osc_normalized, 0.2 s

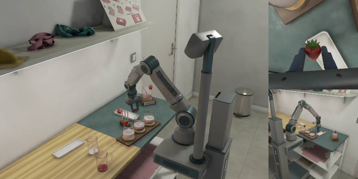R 527 -139 82, -7 -15 -99, 52 84 -16, 35. Base. Camera -399 1248 1015, 51 -76 -42, -84 -55 -2

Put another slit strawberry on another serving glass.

[-0.050, 0.045, 0.076, 0.116, 0.128, -0.126, 0.39, 0.000, 0.000, 0.000]
